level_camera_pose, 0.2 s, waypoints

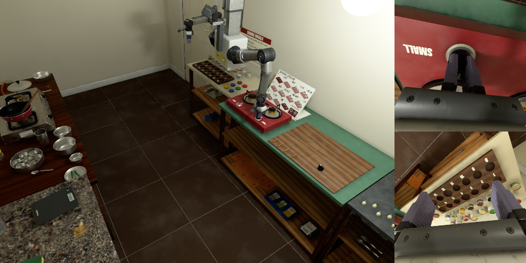R -95 1027 2771, 0 100 0, -8 0 100, 94. L 488 1282 1781, 0 100 0, -53 0 85, 11. Base. Camera 2165, -1 63 78, 100 1 0
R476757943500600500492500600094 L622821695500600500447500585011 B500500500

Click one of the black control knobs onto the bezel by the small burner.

L622822695500600500447500585000
